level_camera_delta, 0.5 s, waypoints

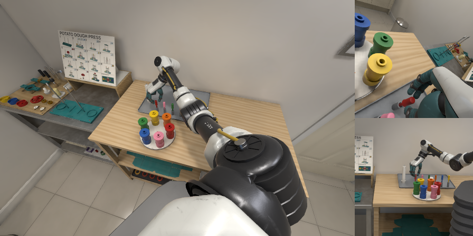R -124 550 589, 0 100 0, -96 0 -29, 20, tips 15 29 124, 24 64 126, 6 65 125, -10 40 66, -22 39 59. Base. Head -44 50. Camera 648, 1 77 64, 100 -1 0

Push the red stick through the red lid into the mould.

R500508500500500500484t500507500i500489500m500491500l500500501 B500500500
